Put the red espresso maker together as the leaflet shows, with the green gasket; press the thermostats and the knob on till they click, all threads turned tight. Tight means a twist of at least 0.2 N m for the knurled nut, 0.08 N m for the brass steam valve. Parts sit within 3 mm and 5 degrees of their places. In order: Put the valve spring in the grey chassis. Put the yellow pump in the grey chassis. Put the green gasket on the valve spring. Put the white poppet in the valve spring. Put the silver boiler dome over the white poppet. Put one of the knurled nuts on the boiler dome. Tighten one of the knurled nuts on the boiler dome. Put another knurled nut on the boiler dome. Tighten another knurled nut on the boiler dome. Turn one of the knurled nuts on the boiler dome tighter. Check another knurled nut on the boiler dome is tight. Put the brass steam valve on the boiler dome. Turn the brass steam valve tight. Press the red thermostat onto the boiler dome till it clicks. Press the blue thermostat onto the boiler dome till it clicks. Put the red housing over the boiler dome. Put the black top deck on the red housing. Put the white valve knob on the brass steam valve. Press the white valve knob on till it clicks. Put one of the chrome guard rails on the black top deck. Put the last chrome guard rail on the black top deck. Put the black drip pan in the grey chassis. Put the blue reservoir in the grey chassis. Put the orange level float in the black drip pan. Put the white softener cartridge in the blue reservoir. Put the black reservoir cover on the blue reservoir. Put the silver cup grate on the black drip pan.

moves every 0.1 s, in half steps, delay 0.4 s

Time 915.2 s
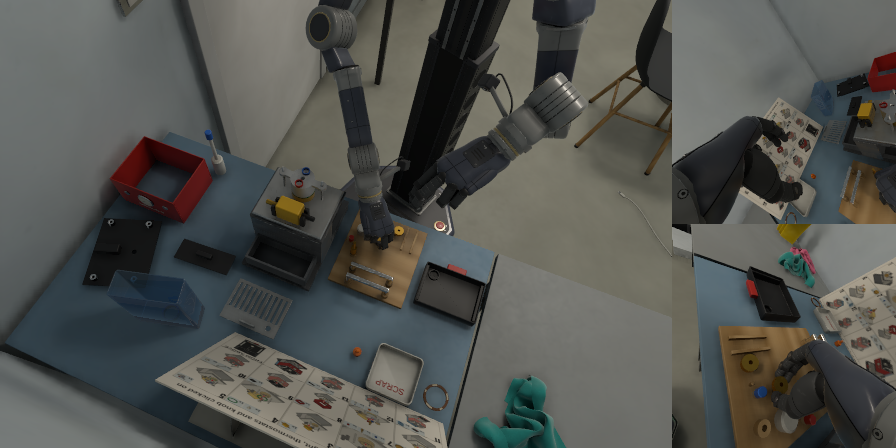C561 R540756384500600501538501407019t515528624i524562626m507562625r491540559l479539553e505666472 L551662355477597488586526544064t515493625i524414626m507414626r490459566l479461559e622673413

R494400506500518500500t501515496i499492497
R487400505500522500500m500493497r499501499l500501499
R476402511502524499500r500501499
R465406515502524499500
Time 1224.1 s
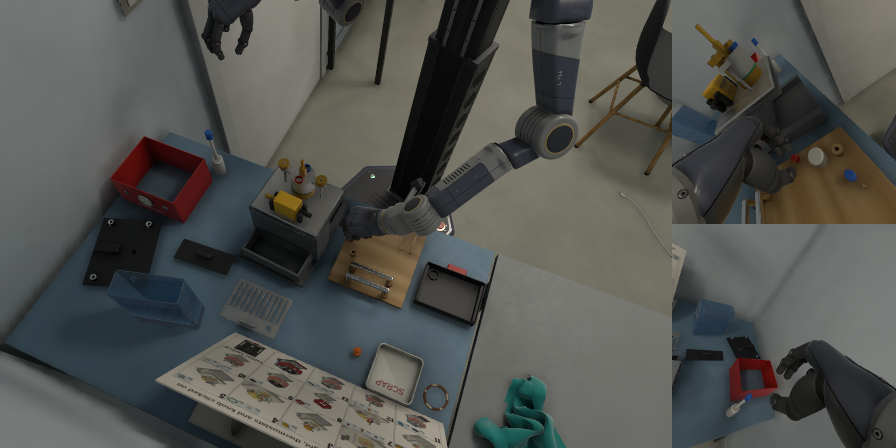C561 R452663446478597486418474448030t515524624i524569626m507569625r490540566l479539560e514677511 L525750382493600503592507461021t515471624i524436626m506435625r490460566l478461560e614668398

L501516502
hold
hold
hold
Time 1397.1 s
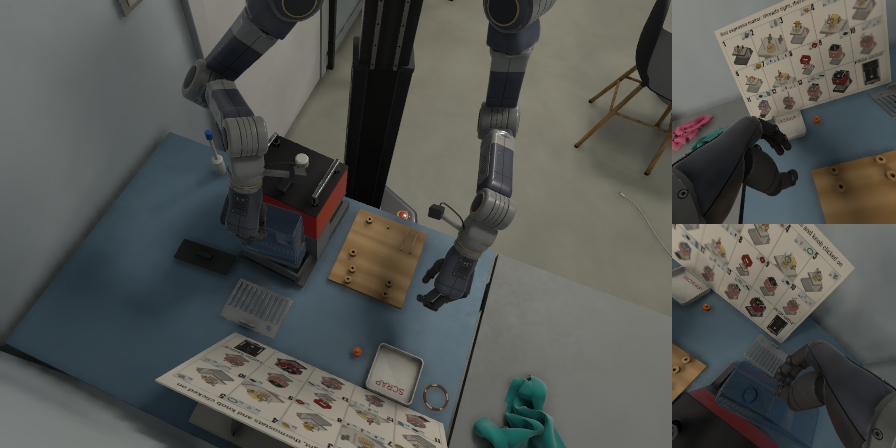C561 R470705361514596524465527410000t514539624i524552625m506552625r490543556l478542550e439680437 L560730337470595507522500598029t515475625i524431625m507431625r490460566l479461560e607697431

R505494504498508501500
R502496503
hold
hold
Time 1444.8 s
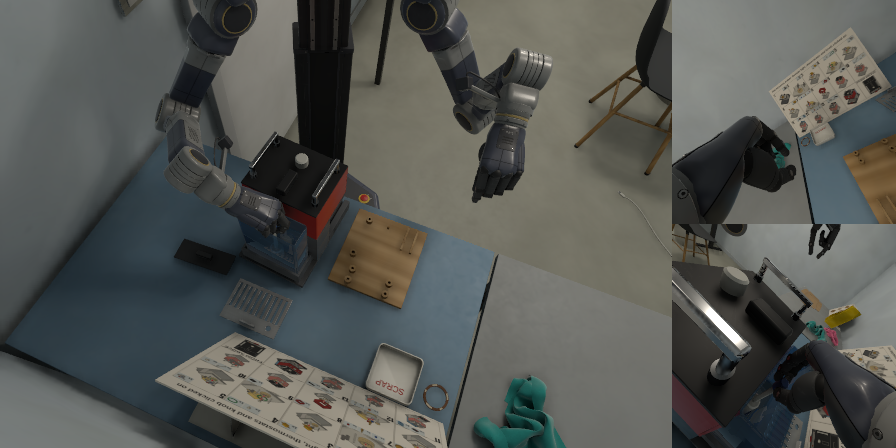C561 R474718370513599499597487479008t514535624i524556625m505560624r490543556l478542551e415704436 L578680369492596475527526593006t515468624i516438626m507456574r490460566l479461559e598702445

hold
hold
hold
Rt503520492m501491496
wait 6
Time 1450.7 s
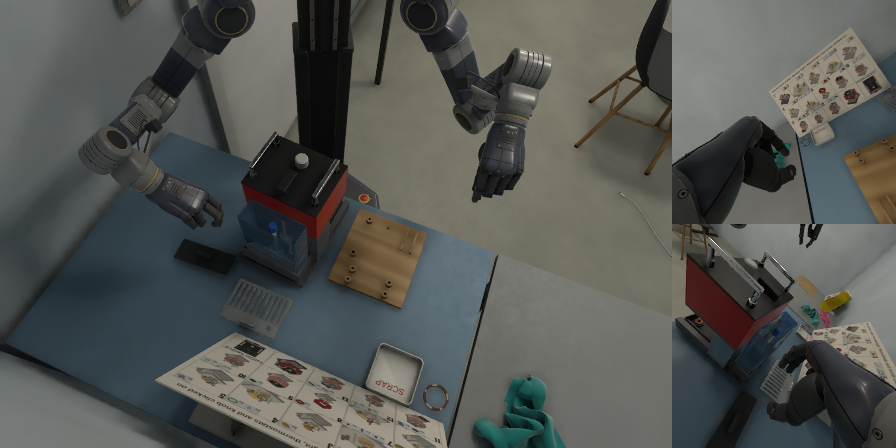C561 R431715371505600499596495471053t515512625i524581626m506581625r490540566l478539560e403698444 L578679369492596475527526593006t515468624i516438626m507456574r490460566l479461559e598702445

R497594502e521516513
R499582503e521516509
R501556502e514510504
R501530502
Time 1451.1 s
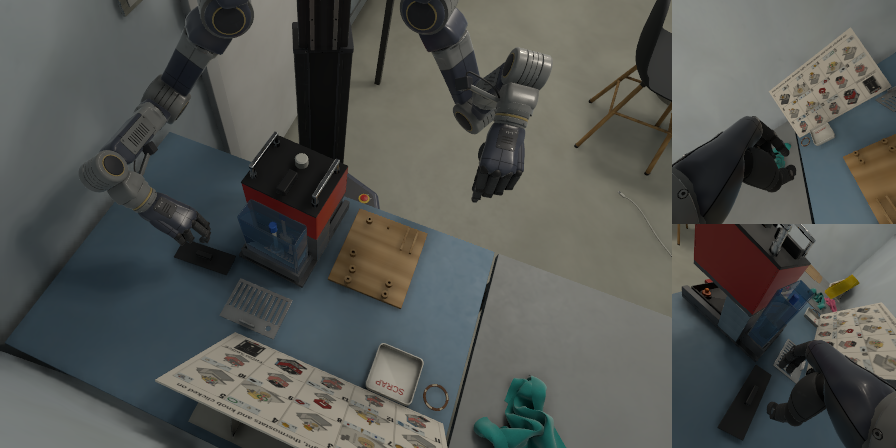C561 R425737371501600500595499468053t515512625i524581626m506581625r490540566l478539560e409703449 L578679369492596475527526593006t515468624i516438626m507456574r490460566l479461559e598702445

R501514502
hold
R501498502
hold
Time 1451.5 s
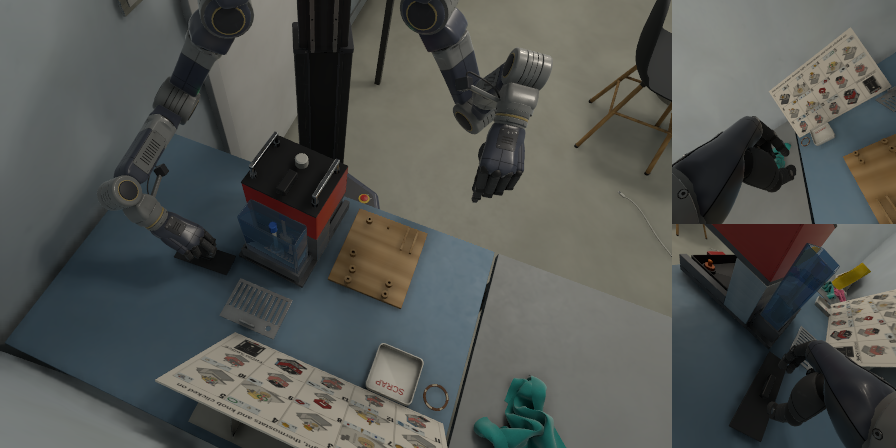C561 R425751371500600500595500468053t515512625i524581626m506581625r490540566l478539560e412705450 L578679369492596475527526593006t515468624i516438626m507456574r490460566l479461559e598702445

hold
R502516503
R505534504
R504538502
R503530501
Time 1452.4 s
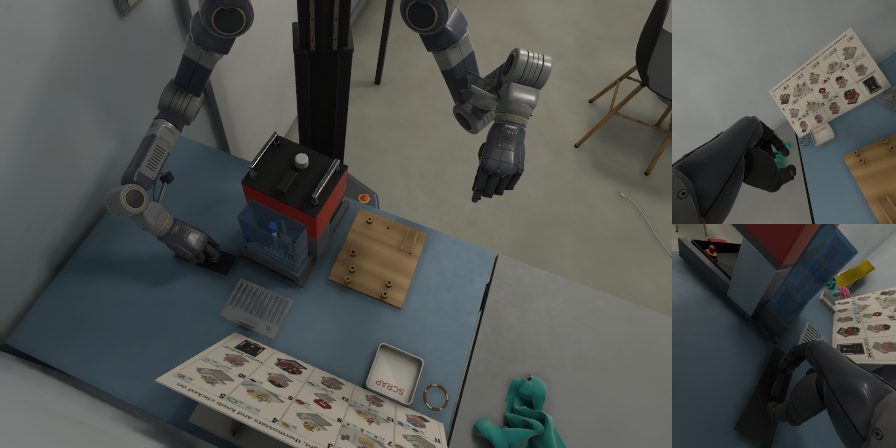C561 R426758371500600500595500468053t515512625i524581626m506581625r490540566l478539560e415707450 L578680369492596475527526593006t515468624i516438626m507456574r490460566l479461559e598702445

hold
Rt500506500i500495500m500495500
hold
Ri500495500m500495500
Rt500505500i500494500m500495500
Ri500494500m500495500
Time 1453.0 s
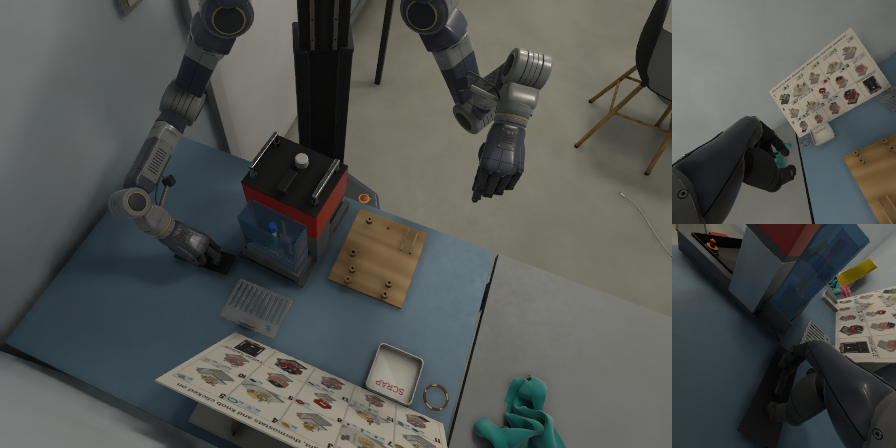C561 R426759371500600500595500468053t515513625i524581626m506581625r490540566l478539560e415707450 L578680369492596475527526593006t515468624i516438626m507456574r490460566l479461559e598702445

Rt500499500i500497500m500499500
Rt500508499i499496499m500497499r500500499l501501499
Rt501518496i499493498m500493497r500500497l501500497
Rt502525494i498490498m500490497
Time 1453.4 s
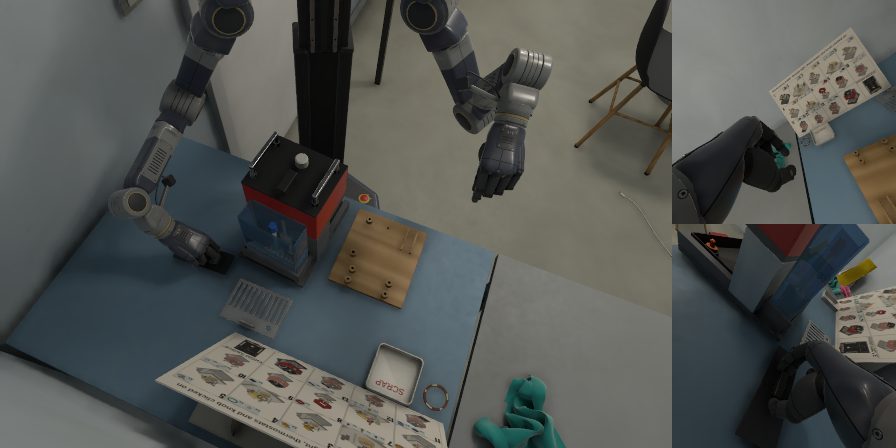C561 R426759371500600500595500468042t515518625i524574626m506575625r490540566l478539560e415707450 L578680369492596475527526593006t515468624i516438626m507456574r490460566l479461559e598702445

Ri499489498r500500497l501500497
Rt502523494i498488497m500488496r500500497l501500497
Ri499491498m500485496
Rt500521495i499494499m500484496r500500497l500500498
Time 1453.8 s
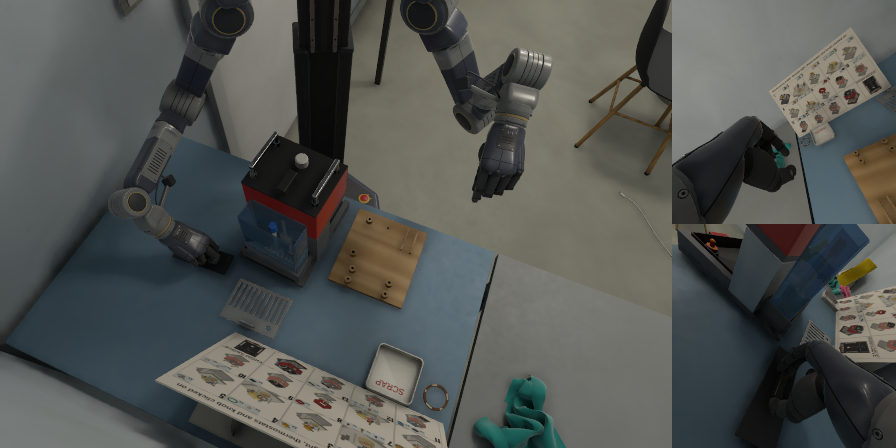C561 R426759371500600500595500468037t516521624i524571625m506574625r490540563l479539557e415707450 L578680369492596475527526593006t515468624i516438626m507456574r490460566l479461559e598702445

Rr500500497l500500498
hold
R501486502t500522494i499496499m500484495r500501498l500501498
R501462502
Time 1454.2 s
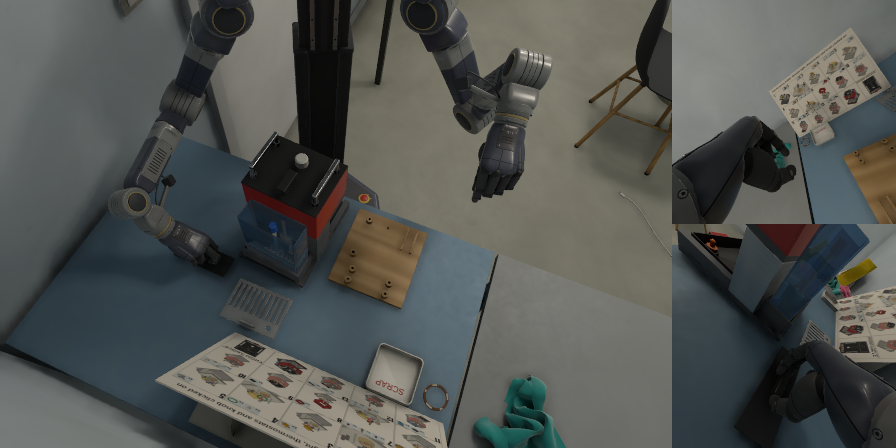C561 R426759371500600500595500468033t516522624i524566625m505575625r490540561l479539555e415707450 L578679369492596475527526593006t515468624i516438626m507456574r490460566l479461559e598702445

R500434500
R501412502t499521494r499501499l500501499
R501400502500502500500e471480493
R499396503e466476489
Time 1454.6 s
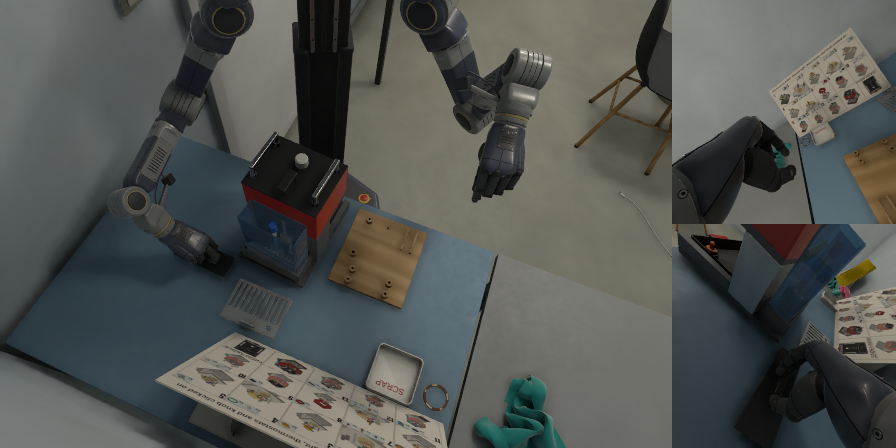C561 R426754371500600500595500468033t516523624i524566625m505575626r490541558l479540552e414707451 L578680369492596475527526593006t515468624i516438626m507456574r490460566l479461559e598702445

R502398503500502500500m501483495r500501499l500501499e468474484
R503398501500504500500e468472479
R505398502502504499500e467470475
R510400501502504499500e467468470
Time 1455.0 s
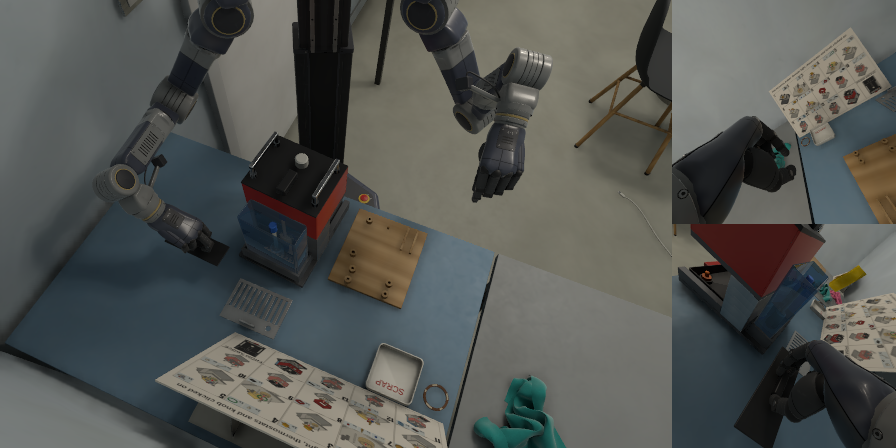C561 R426734371500600500594500467033t516523624i524566625m505575626r490542557l478541551e409703449 L578679369492596475527526593006t515468624i516438626m507456574r490460566l479461559e598702445

R521402500500504500500e469464469
R537406500499506498500e462454473
R558430501499506498500e472462475
R582466499500504500500t498521494m500483494r500501499e497488470
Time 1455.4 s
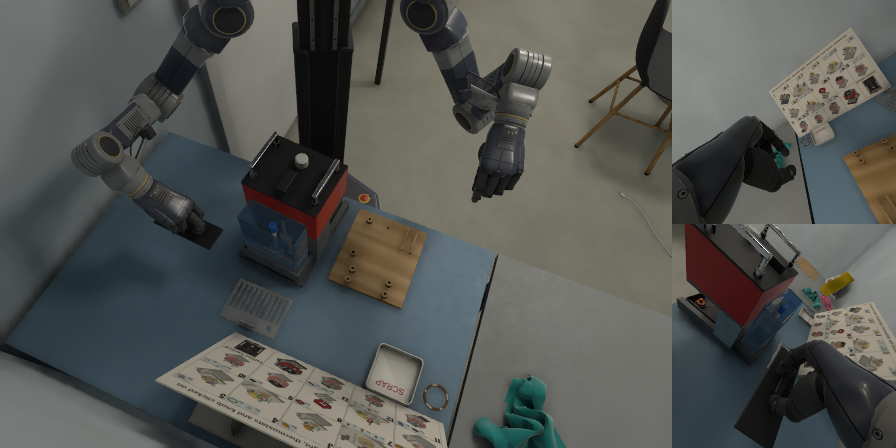C561 R427712371500600500593500464033t516523624i524566625m506575626r490542556l478542551e402696444 L578680369492596475527526593006t515468624i516438626m507456574r490460566l479461559e598702445

R597490498500504500500e515504466
R602502497500506500500e521510465
R602508497500506500500e525510463
R602508497499506498500e526508460
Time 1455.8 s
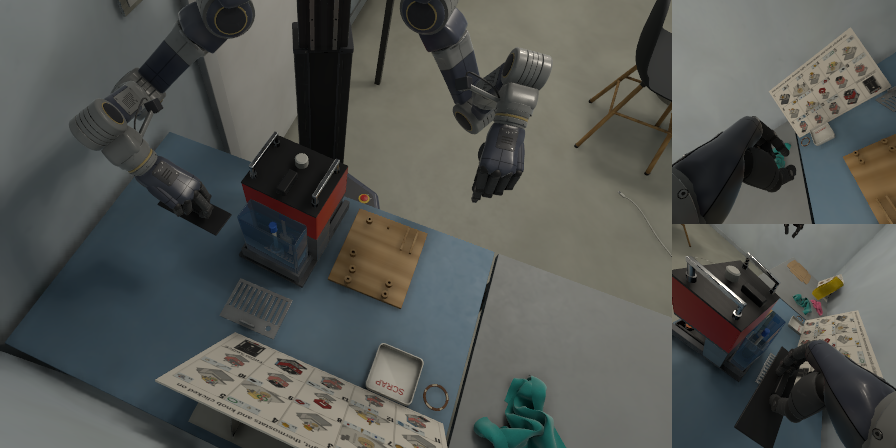C561 R443697371500600500592500460033t515523624i524566625m505575626r490543556l478542551e397689438 L578679369492596475527526593006t515468624i516438626m507456574r490460566l479461559e598702445

R593514498499504498500
R578524499499504498500
R553528500
R522526502
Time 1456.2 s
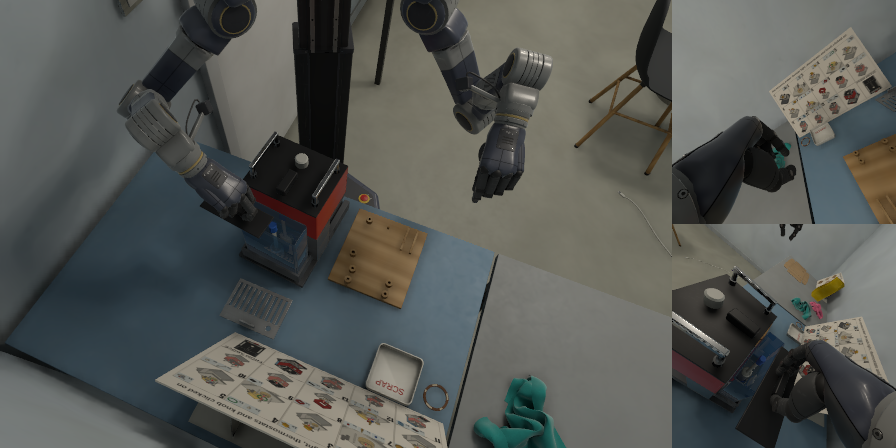C561 R463698370500600500590500457033t515523624i524566625m505575626r490543556l478542551e402691429 L578680369492596475527526593006t515468624i516438626m507456574r490460566l479461559e598702445

R504518502
hold
hold
hold
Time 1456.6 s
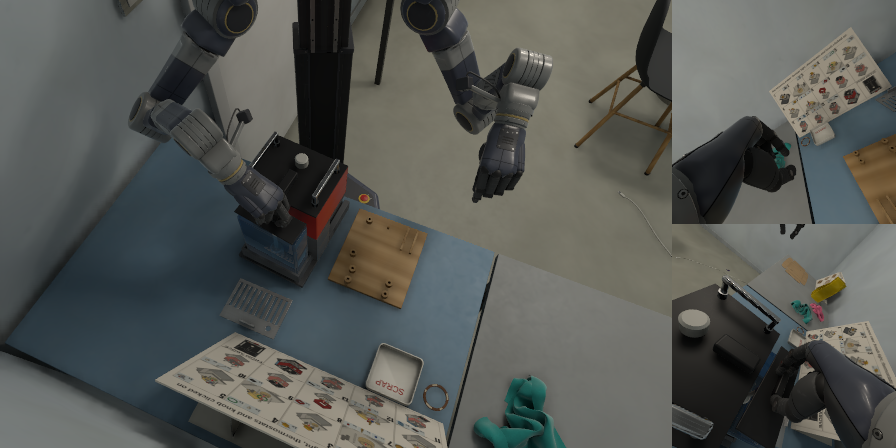C561 R475705369500600500589500455033t515523624i524566625m505576626r490543556l478542551e407694426 L578680369492596475527526593006t515468624i516438626m507456574r490460566l479461559e598702445

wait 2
R498500504
R497500506500498500500
R498502508498496501500
R496504509498496501500
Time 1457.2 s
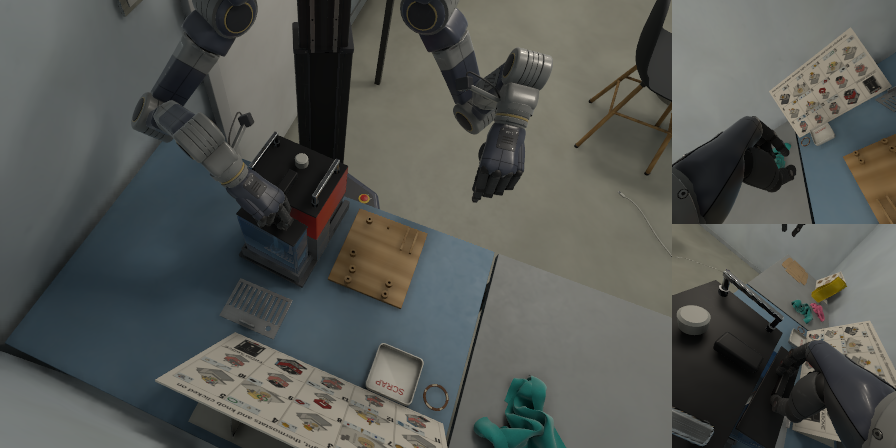C561 R475705369500600500589500455033t515523624i524566625m505576626r490543556l478542551e407695427 L578680369492596475527526593006t515468624i516438626m507456574r490460566l479461559e598702445

R496504509500496500500
R498506508500496500500
R498508505
R498508504498498501500
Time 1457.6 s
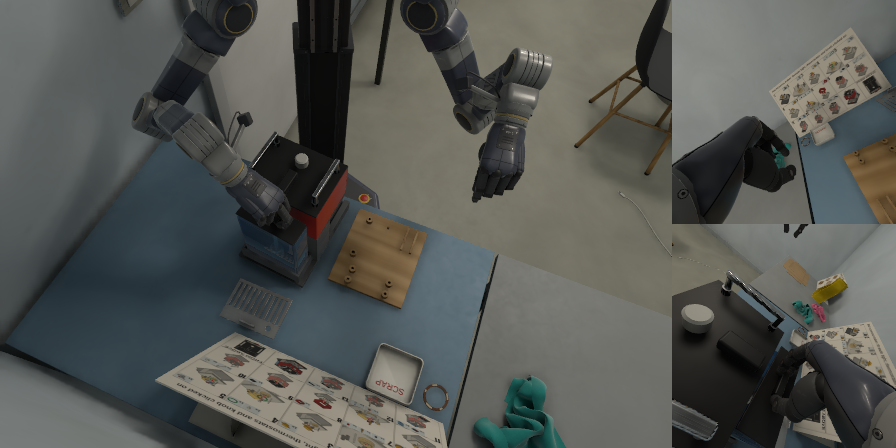C561 R474706370500600499590500457033t515523624i524566625m505576626r490543556l478542551e407696429 L578680369492596475527526593006t515468624i516438626m507456574r490460566l479461559e598702445

R499508503
R499508503500500500500
R499508503
R501506502
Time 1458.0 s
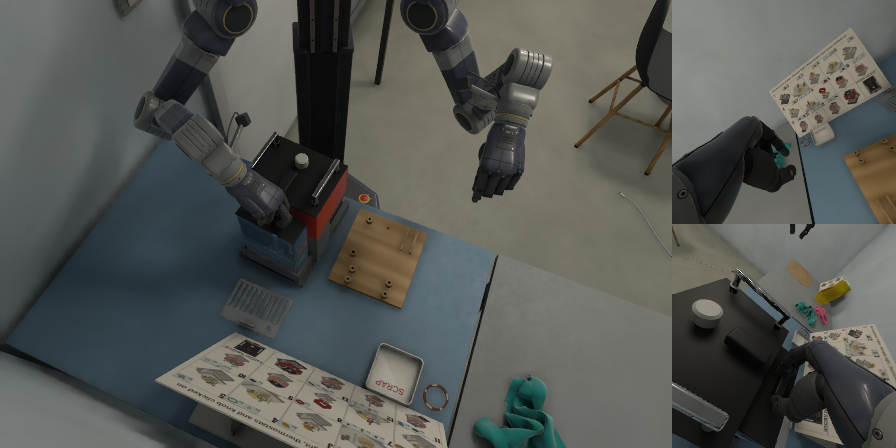C561 R474708371500600499591500459033t515523624i524566625m505576626r490543556l478542551e408697430 L578680369492596475527526593006t515468624i516438626m507456574r490460566l479461559e598702445

Ri499497499m501481493
R499500503
hold
Rm500483494
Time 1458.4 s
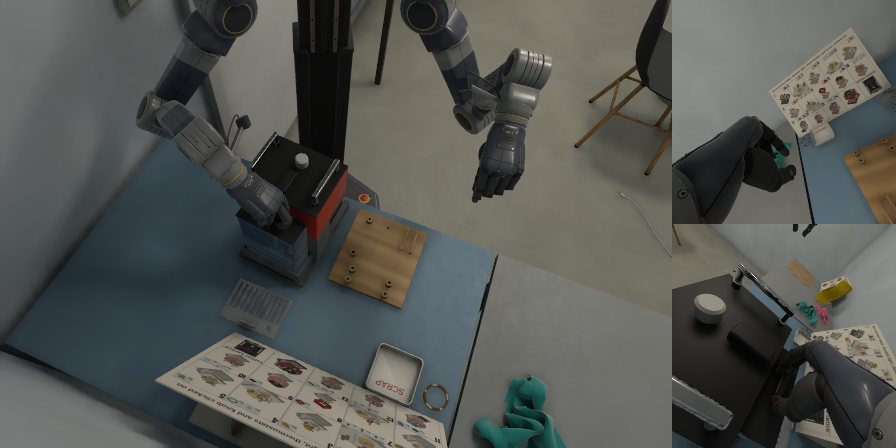C561 R474710371500600499591500459033t515523624i524566625m505575625r490543556l478542551e408698431 L578680369492596475527526593006t515468624i516438626m507456574r490460566l479461559e598702445

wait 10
Rt501521495i499498500m500482494
hold
hold
hold
hold
Rt500514497i499498500m500488497
Rt500503500i500499500m500497500
Rt500499500i500501500m500501500
Rt500498500i500503500m500502500
Rt500497500i500504500m500503500
Rt500495500i500508500m500505500r500499501l500500501
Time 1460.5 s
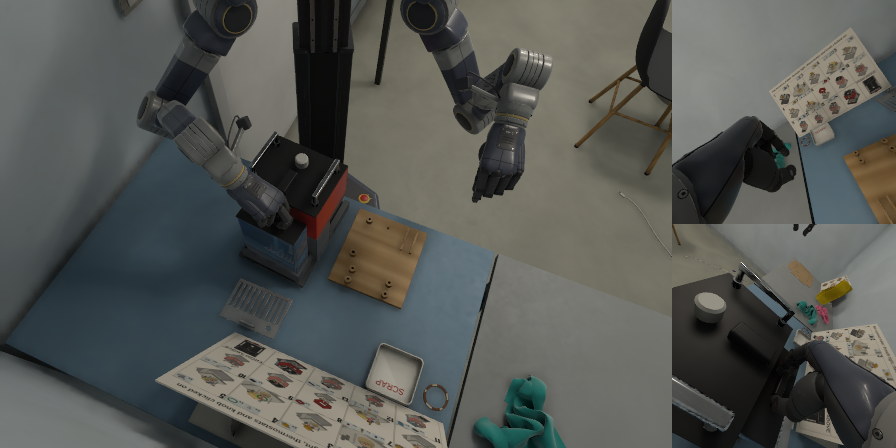C561 R474710371500600499591500459036t514521625i524566625m506577626r490543556l478542551e408698431 L578680369492596475527526593006t515468624i516438626m507456574r490460566l479461559e598702445

Rt500492500i500513500m500507500r500498504l500499504
Rt501493500i499513500m500507500r500497505l501497504
Rm500505499r500499506l500499504
Rt501500500i500501500
R501498502i500499501r500500505l501500505
R499490503t500502500i500497500m500496500l501499504
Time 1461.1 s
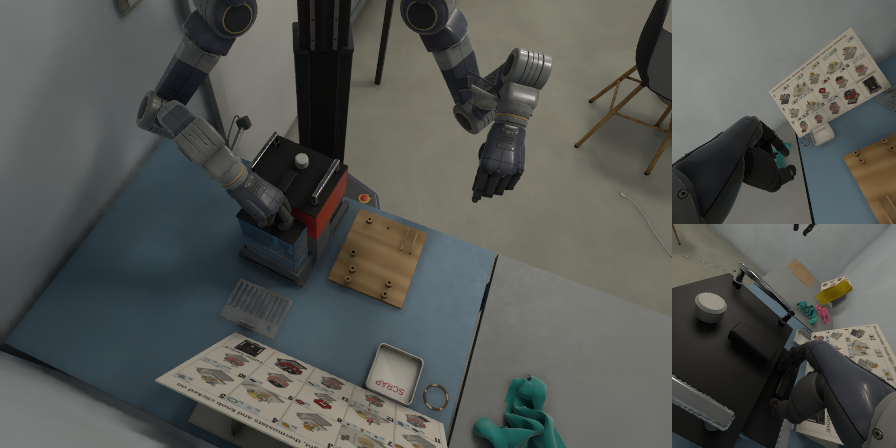C561 R474710371500600499591500459050t514515624i524577625m506583626r490541558l478541553e408698431 L578680369492596475527526593006t515468624i516438626m507456574r490460566l479461559e598702445

R499480503i500498500
R498472501m500495501r500500501
R498470501t500502500i500499500m500499500
R501476502t500511499i500494500m500496500r500500499l500500499
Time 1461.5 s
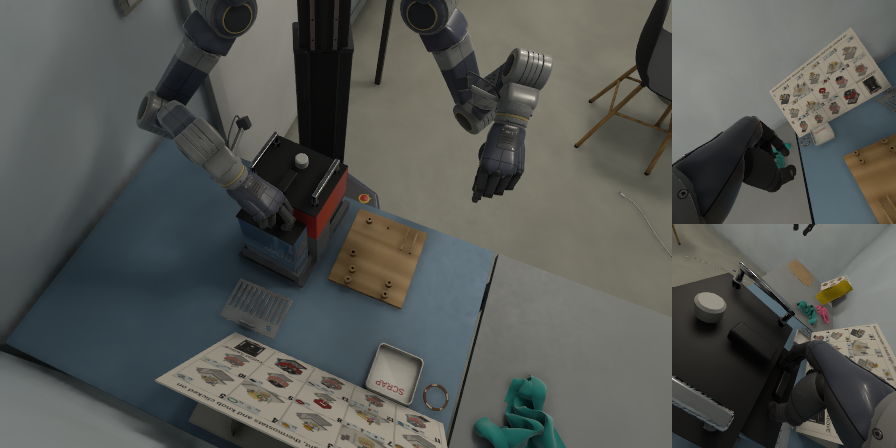C561 R474709371500600499591500459055t515513624i524581626m506586625r490540564l479540558e408697431 L578680369492596475527526593006t515468624i516438626m507456574r490460566l479461559e598702445

R501482502t499500500i500501500m500498500r500500501l500500501e491486489
Rt500497500i500501500
Ri500503500r500500501l500500501
hold
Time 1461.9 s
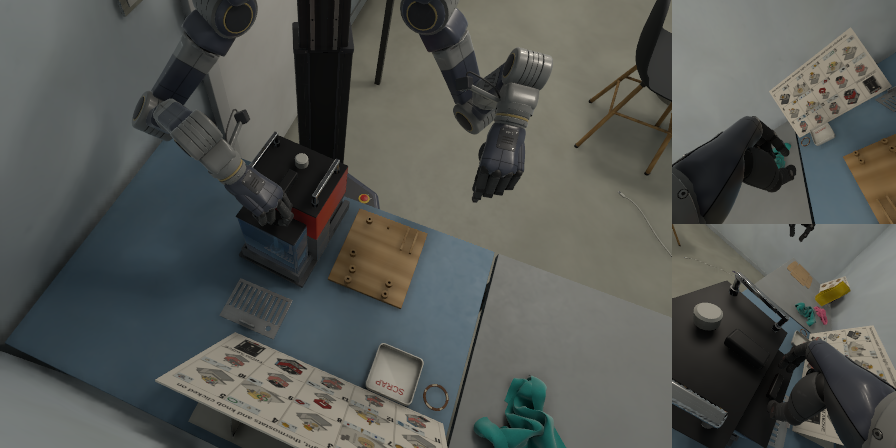C561 R474703371500600499591500459048t515517624i524578625m506581625r490540566l479539559e407695427 L578680369492596475527526593006t515468624i516438626m507456574r490460566l479461559e598702445

Rt500499500
Ri500501500
Rt500496501i499506501m500493497
Rt500487501i496512501m499475484
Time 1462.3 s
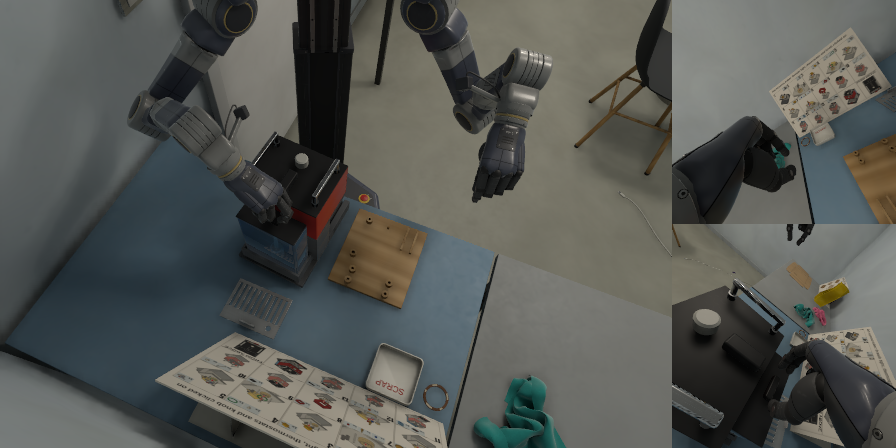C561 R474702371500600499591500459050t515514624i524579625m506580625r490540567l478539560e406693427 L578680369492596475527526593006t515468624i516438626m507456574r490460566l479461559e598702445

Rt500483501i495520500m499466465
Rt500482499i493518498m500474458
Rt500485497m501489467
Ri497507498m501497486
Rm501499494
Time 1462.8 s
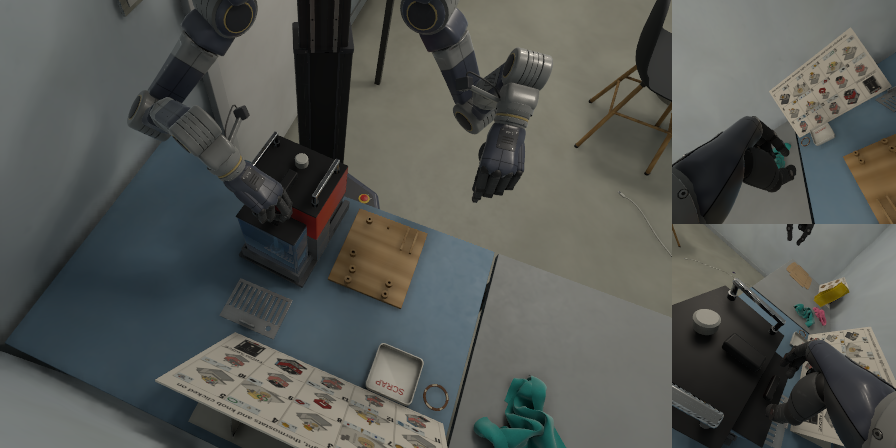C561 R474702371500600499591500459058t515499626i520596626m505549600r490540567l478539560e406693427 L578680369492596475527526593006t515468624i516438626m507456574r490460566l479461559e598702445

Rm500500497
hold
hold
R492494482t500513502i499493502
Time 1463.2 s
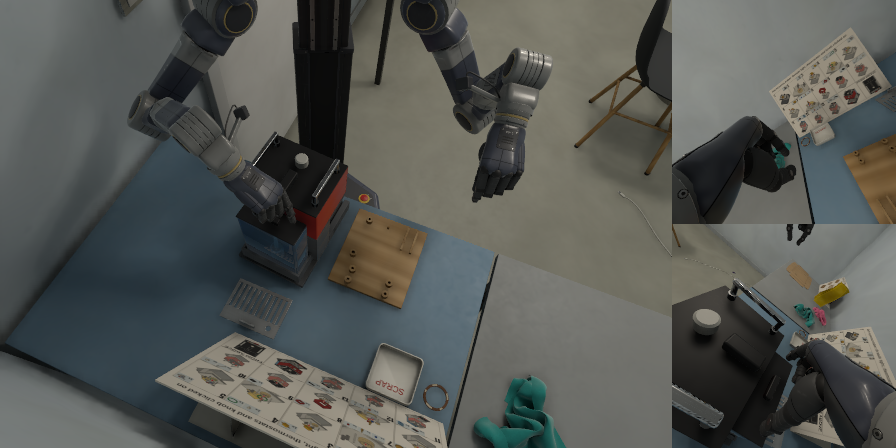C561 R474702371500600499591500459072t515488623i516606624m506543576r490540567l478539560e406693427 L578680369492596475527526593006t515468624i516438626m507456574r490460566l479461559e598702445

R483492459498500501500t500518502i499488502
R477504435497500502500t500516501i500489501
R470516418496500500500t500511500i500488500
R466522411494498501500t500510500i500490500
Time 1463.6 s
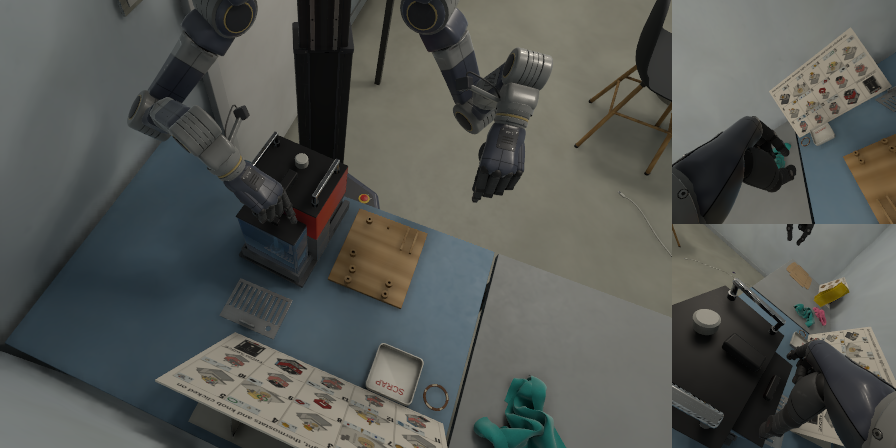C561 R473702369500600499591500459069t515490623i515605624m506544574r490540567l478539560e406693426 L578679369492596475527526593006t515468624i516438626m507456574r490460566l479461559e598702445

R466522411i500488500e503474464
R467522413495500503500t500508499i500496500m500500499r500500499l501500499e504472463
R469528417493500504500t500502500i500499500m500499500e512478464
R473546428494500501500t500502500i500496500m500499500e517492474
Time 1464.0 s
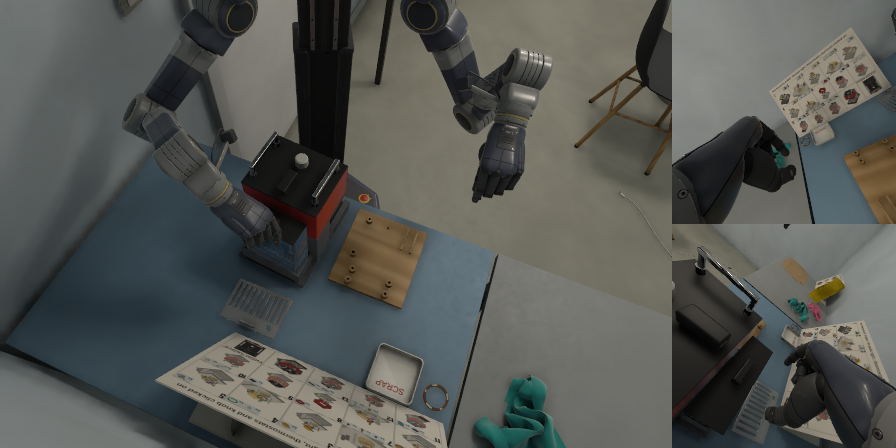C561 R466706349498600496592500460040t515510625i515587626m506544574r490540567l478539560e406689419 L578680369492596475527526593006t515468624i516438626m507456574r490460566l479461559e598702445

R479566443494500501500t500509499i501486499m500500498r500500498l500500498e519506485
R485584462494500501500t500501500i500498500m500501500r500500501l500500501e521518497
R492594477495500503500t500497500i500502500r500500501l500500501e522526506
R496598489495500503500e522530510
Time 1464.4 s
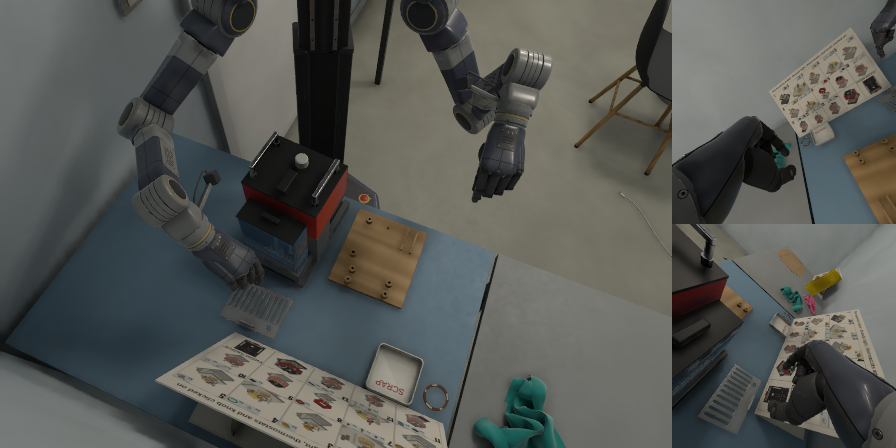C561 R460712333497600493592500460034t515515624i515583626m506543574r490540566l479539559e408684412 L578680369492596475527526593006t515468624i516438626m507456574r490460566l479461559e598702445

R498598497m500500501e523530512
R498590501497500502500e522526510
R499578503e520520507
R502554503
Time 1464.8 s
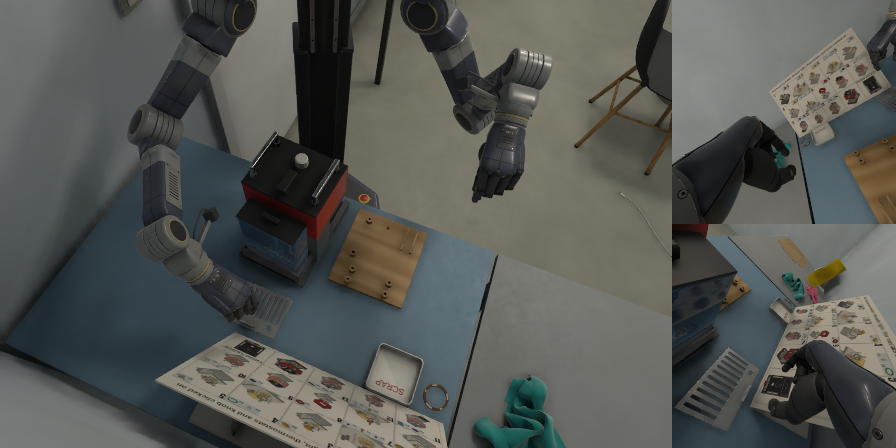C561 R458733326496599490592500460032t515515624i515580625m506544574r490540566l479539560e413689412 L578680369492596475527526593006t515468624i516438626m507456574r490460566l479461559e598702445

R502530503
R499512503
hold
hold
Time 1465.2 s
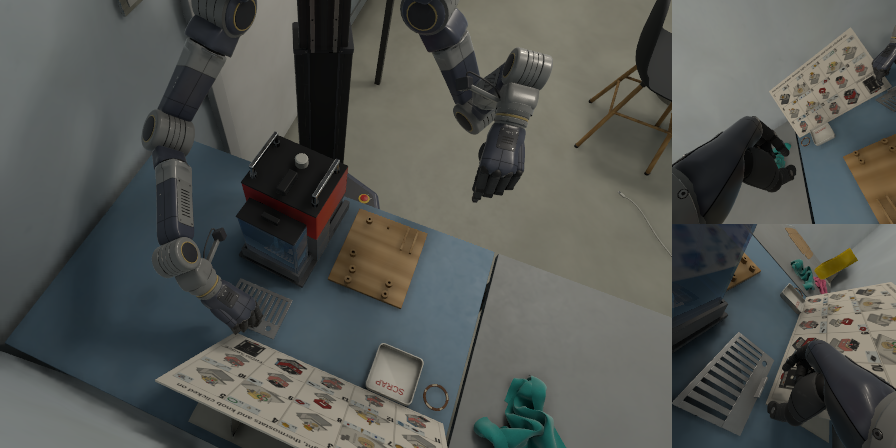C561 R458750326495599489592500460033t515514624i515580625m506544575r490540566l479539560e417693413 L578680369492596475527526593006t515468624i516438626m507456574r490460566l479461559e598702445

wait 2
R501516502499498498500
R500536500
R500540500500498500500
R501532502
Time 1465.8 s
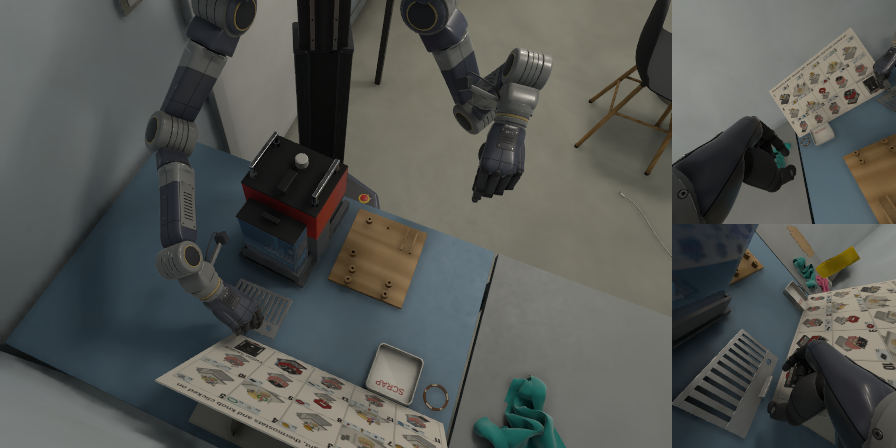C561 R458752326495599489592500460033t515514624i515580625m506544575r490540566l479539560e418694414 L578680369492596475527526593006t515468624i516438626m507456574r490460566l479461559e598702445

R501516502
R499504503
hold
hold
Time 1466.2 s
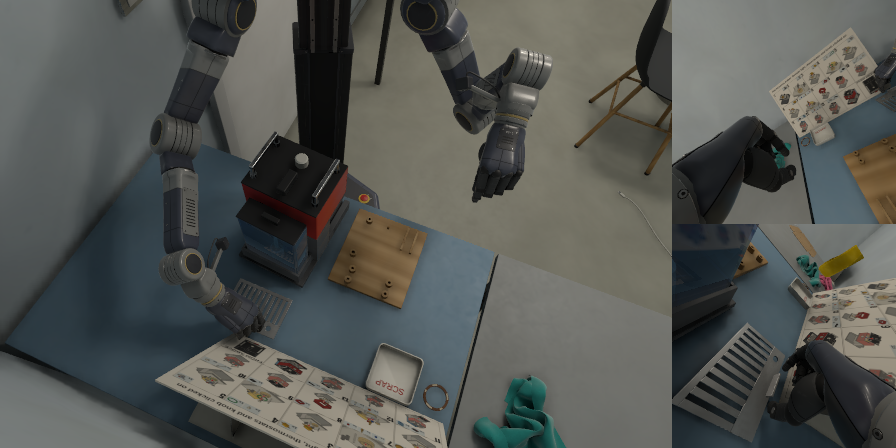C561 R458760326496599489592500461033t515514624i515580625m506544575r490540566l479539560e421695413 L578680369492596475527526593006t515468624i516438626m507456574r490460566l479461559e598702445

hold
R501500506
R502500508
hold
R499498503
hold
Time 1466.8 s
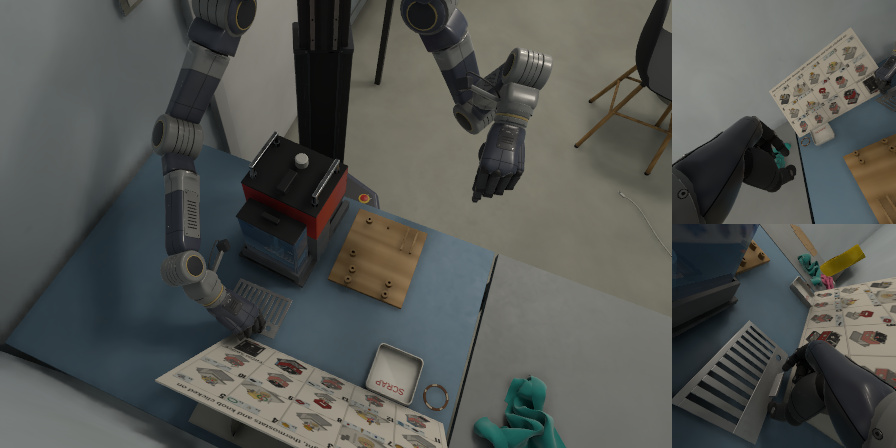C561 R458760326496599489592500461033t515514624i515580625m506544575r490540566l479539560e421695413 L578680369492596475527526593006t515468624i516438626m507456574r490460566l479461559e598702445

hold
Rt500506500i500495500
hold
Ri500495500
Rt500504500i500495500
Rt500504500i500495500
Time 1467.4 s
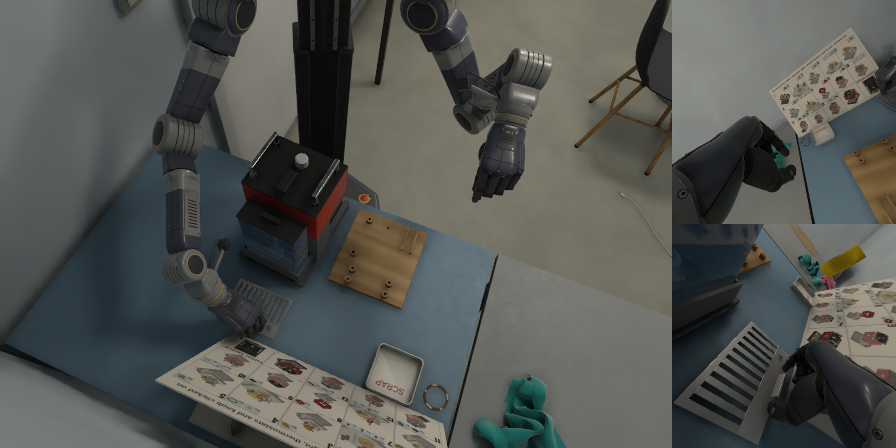C561 R458760326496599489592500461032t515514624i515579625m506544575r490540566l479539560e421696414 L578680369492596475527526593006t515468624i516438626m507456574r490460566l479461559e598702445

Ri500495500
Rt500501500i500498500
Rt500505499i500494499m500500498r500500499l500500499
Rt501510498i501490498m500500497r500500497l500500497
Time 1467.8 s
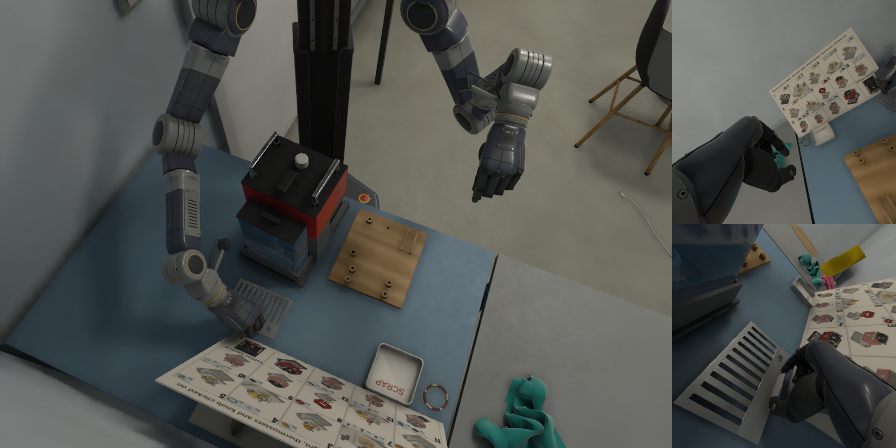C561 R458760326496599489592500461024t515520624i515574626m506544575r490540566l479539560e421696414 L578680369492596475527526593006t515468624i516438626m507456574r490460566l479461559e598702445

Rt501511498i501488498m500500497l501500497
Rt501512497i502487497m500500497r500500497
Ri501487497m500500497r500500497l501501497
Rm500500497r500500497
Rt500512498m500500497r500500497
Ri501488498m500500497r500500497l500500498
R498498504
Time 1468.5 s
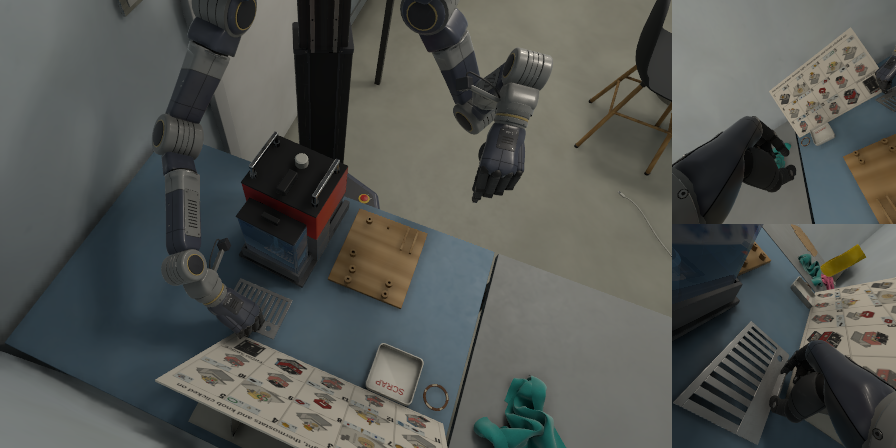C561 R458760326496599489592500461022t515521624i515571626m506544571r490540563l479539557e421696414 L578680369492596475527526593006t515468624i516438626m507456574r490460566l479461559e598702445

R491496508t501513498m500500497r500501497l500500498
R481496511
R469496515
R459498521t500512498m500501498r499501499l500501499
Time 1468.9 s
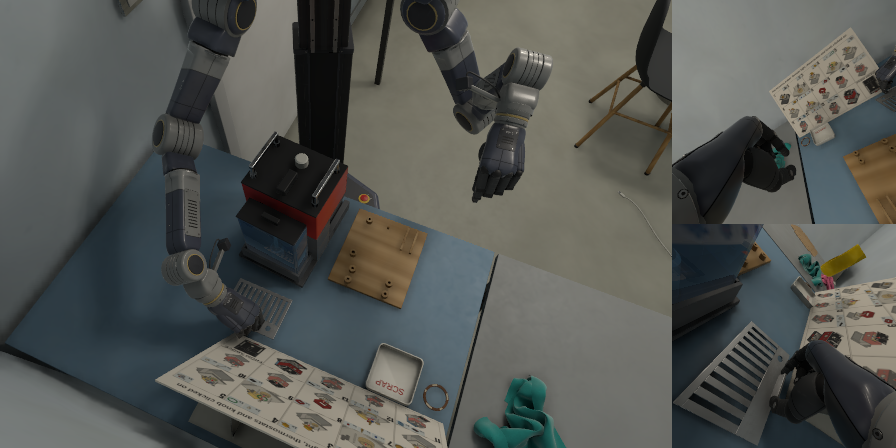C561 R458760327496599489592500461022t515521624i515571625m506544567r490540559l479540554e421696414 L578680369492596475527526593006t515468624i516438626m507456574r490460566l479461559e598702445

R449498524
R441500526e476498523
R440498527r500502499l500501499
R445498524500506500500
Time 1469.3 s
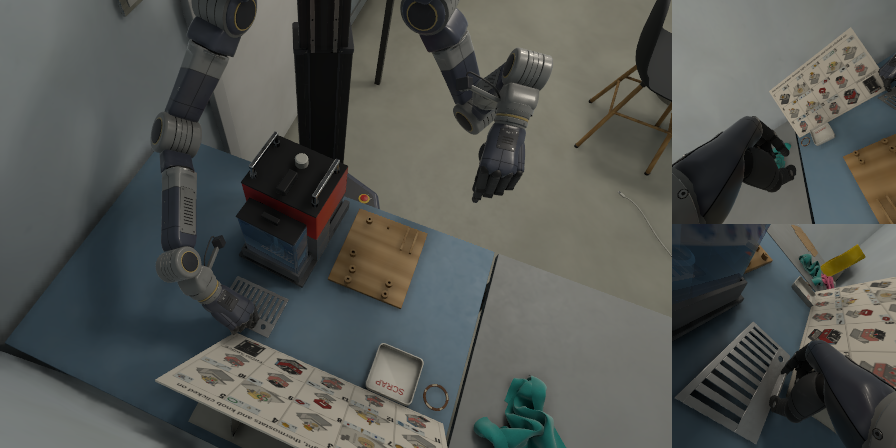C561 R451760330496599488592500461022t515521624i514571626m506544564r490541557l479540552e418697418 L578680369492596475527526593006t515468624i516438626m507456574r490460566l479461559e598702445

R455498521502516499500
R464498518502524499500
R469500515500530500500
R471498514500532500500
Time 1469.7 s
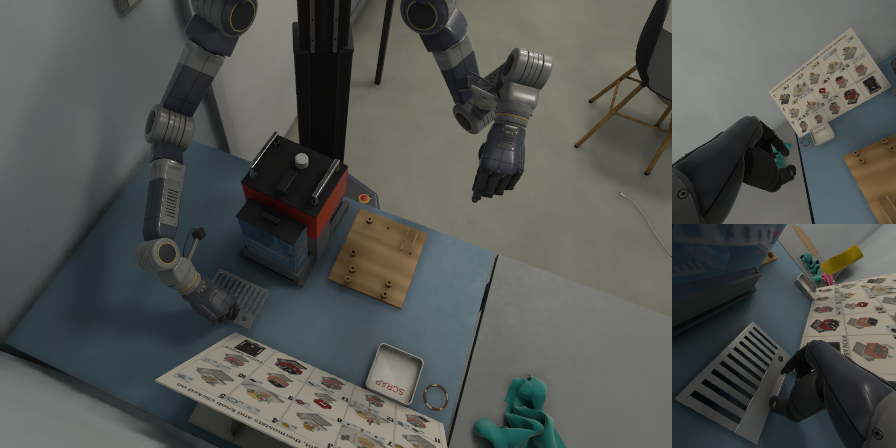C561 R440760334496599488592499461022t515521624i514571626m506545563r490542556l478541551e413698424 L578679369492596475527526593006t515468624i516438626m507456574r490460566l479461559e598702445

R472498516500530500500
R474498515501530502500
R477498516501532502500
R478498517500532500500
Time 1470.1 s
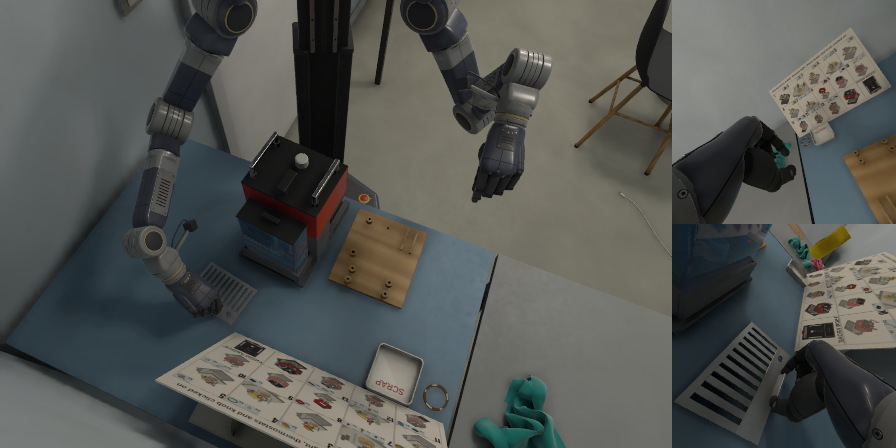C561 R432760338494599490582499443022t515521624i514571626m506545563r490543556l478542551e413701432 L578680369492596475527526593006t515468624i516438626m507456574r490460566l479461559e598702445

R478500517500532500500e509514532
R478500517500532500500
R478498517500532500500
R479498516500532500500
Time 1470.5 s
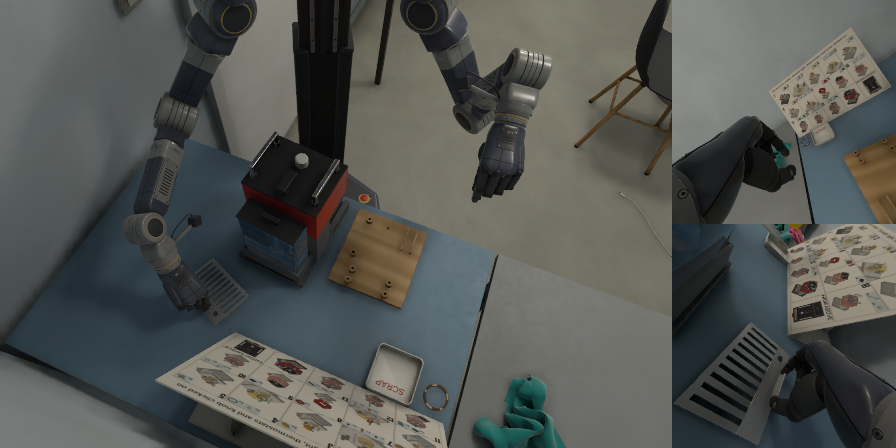C561 R426760341492599492566500425022t515521624i514571626m506545563r490543556l478542551e415705440 L578680369492596475527526593006t515468624i516438626m507456574r490460566l479461559e598702445

R482498517499532503500
R482498517501532502500
R483498519500532500500
R483500519500532500500
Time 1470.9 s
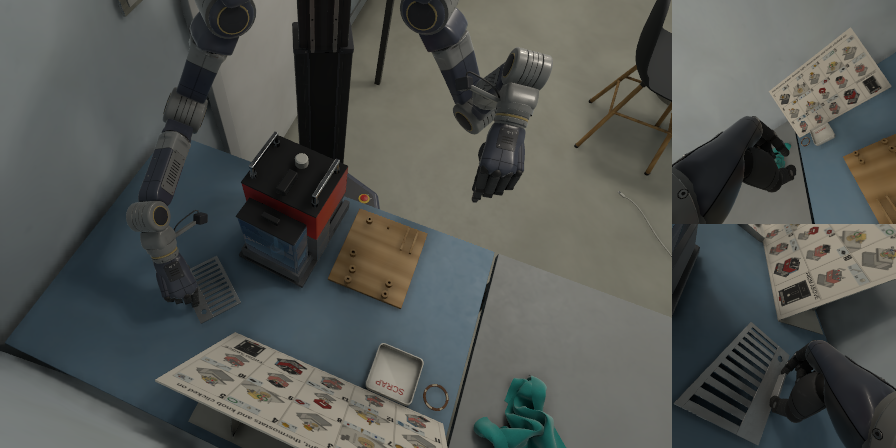C561 R420760345490599495543499410022t514521624i514571626m506545563r490543556l478542551e419709447 L578679369492596475527526593006t515468624i516438626m507456574r490460566l479461559e598702445

R483500519500534500500
R485498518501534502500
R486498520501532502500
R488500519500532500500
